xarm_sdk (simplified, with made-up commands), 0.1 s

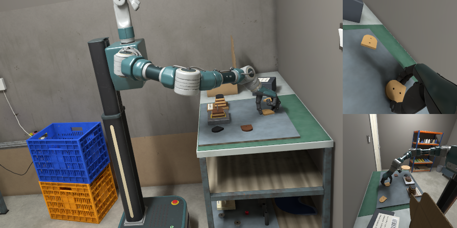R 673 -103 875, 0 0 -100, 96 29 0, 47, tips 15 15 124, 24 77 125, 6 77 125, -10 40 61, -21 40 55. Camera 442 -1578 1458, -14 93 -35, 98 9 -15
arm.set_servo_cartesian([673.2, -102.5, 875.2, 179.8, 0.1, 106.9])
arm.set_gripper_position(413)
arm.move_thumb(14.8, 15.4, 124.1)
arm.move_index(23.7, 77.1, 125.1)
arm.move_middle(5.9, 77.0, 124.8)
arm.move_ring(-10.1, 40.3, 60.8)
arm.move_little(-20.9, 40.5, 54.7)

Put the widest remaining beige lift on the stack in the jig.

arm.set_servo_cartesian([673.8, -102.0, 876.4, 179.4, 0.2, 106.6])
arm.set_gripper_position(277)
arm.move_thumb(15.9, 23.4, 124.1)
arm.move_index(23.6, 74.8, 124.9)
arm.move_middle(5.9, 74.7, 124.5)
arm.move_ring(-9.8, 40.8, 58.6)
arm.move_little(-21.0, 40.6, 53.5)
